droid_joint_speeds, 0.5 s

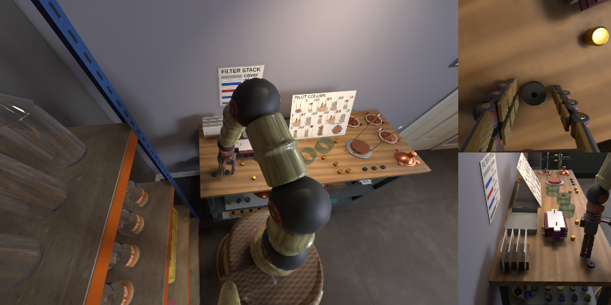R joints -3 15 43 101 0 21 34, 486 21 25, -1 0 -100, -52 -86 1, 50. Torso joints 265. Base. Camera 44 168 924, 52 -19 -83, -34 -94 0

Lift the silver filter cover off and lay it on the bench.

[0.01, 0.00, 0.00, 0.00, 0.00, 0.00, -0.01, 0.62, 0.000, 0.000, 0.000, 0.000]
